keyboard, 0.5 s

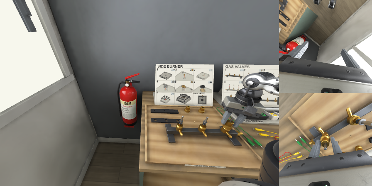R 416 355 317, 0 100 0, -92 0 39, 35. L -287 -12 226, 0 100 0, -88 0 -48, 110. Base. Head -29 32. Camera 464, 0 52 85, 100 0 0

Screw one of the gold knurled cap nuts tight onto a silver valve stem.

R> d1 e11 x19
